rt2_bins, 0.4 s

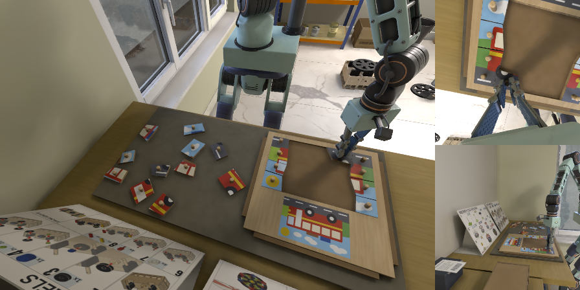R 362 362 51, 0 1 -100, 45 -89 -1, 11. Base. Camera 825 151 576, -57 -25 -78, -32 94 -7

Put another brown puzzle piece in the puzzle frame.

0 127 130 127 128 128 128 198 128 128 128
